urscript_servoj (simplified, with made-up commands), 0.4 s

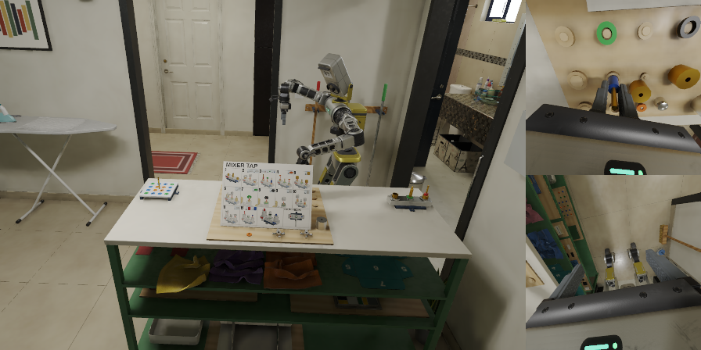R joints 108 13 -87 90 108 -97 79, 404 9 264, 0 0 -100, 0 -100 0, 110. L joints 26 91 -40 81 93 -76 62, 342 585 61, 0 0 -100, 95 -33 0, 18. Torso joints 446. Base. Camera 599 2182 927, -3 -90 -44, -100 2 3
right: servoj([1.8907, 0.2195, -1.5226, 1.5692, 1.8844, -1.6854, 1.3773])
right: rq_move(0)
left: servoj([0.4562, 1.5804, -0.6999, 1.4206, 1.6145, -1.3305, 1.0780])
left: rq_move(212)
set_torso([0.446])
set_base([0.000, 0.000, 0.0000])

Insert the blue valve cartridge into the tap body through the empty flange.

left: servoj([0.5030, 1.7933, -0.6989, 1.5135, 1.7755, -1.3989, 1.0496])
left: rq_move(225)
set_base([0.000, 0.000, 0.0001])
